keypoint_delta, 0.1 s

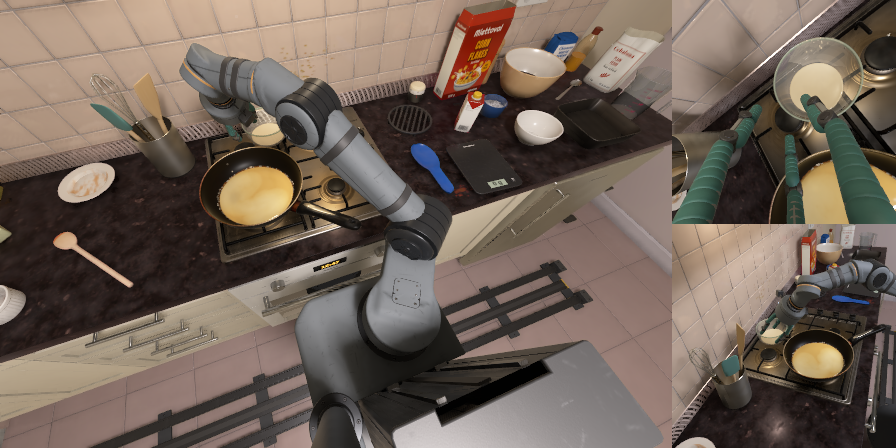R -291 519 662, -15 82 54, 91 -9 39, 70. Camera 656, 0 86 51, 100 0 0

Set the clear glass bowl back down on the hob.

R503465486500500500500500500
